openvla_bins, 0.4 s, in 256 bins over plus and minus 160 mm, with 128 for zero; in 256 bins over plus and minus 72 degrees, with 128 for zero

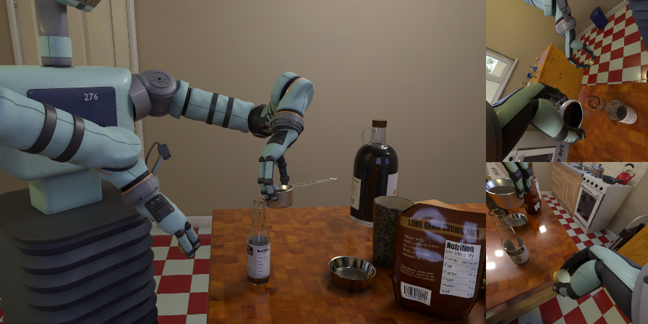R -102 145 650, 19 70 68, 65 43 -63, 21, tips 13 22 104, 19 56 105, 3 55 105. L 66 54 691, 15 98 16, 53 -21 82, 49, tips 12 -8 104, 18 -70 105, 3 -70 105. Camera 429, 0 -97 -25

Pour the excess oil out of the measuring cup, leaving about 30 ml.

128 128 128 128 128 128 20 128 128 128 128 128 128 128 128 128 125 127 130 124 130 121 108 128 128 128 128 128 128 128 128 128
